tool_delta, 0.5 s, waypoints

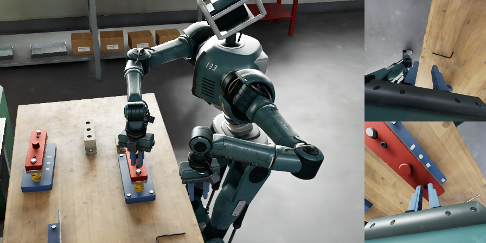R -131 1029 1269, -1 100 1, 96 1 -28, 15. L 70 986 1066, 0 100 1, -98 0 -22, 32. Base. Camera 1154, 1 56 83, 100 -2 0

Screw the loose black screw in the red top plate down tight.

R500500506500500494500 L500500500
